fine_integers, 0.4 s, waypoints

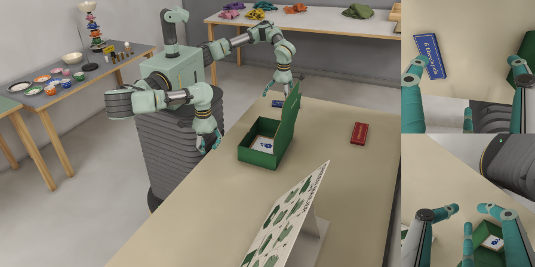R 361 -270 149, 0 1 -100, -6 100 1, 40, tips 0 -28 146, 24 14 146, -24 14 146. L 457 284 118, 0 -1 -100, 65 -76 1, 142, tips 0 85 145, 74 -43 144, -74 -43 144. Base. Camera 904 -1035 878, -49 66 -58, 84 54 -8
36130,-26954,14882,-999,31395,166,3990,0,-2816,14625,2439,1394,14618,-2383,1392,14606,45746,28403,11759,29393,10857,-99,14210,0,8532,14480,7411,-4272,14438,-7400,-4298,14434,0,0,0

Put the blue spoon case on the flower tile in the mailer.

36122,-26886,14907,-999,31393,156,4104,0,-2853,14606,2506,1393,14553,-2409,1398,14562,44303,41244,11379,31077,4561,-91,14210,0,8541,14476,7483,-4272,14452,-7405,-4309,14425,1,5,-1
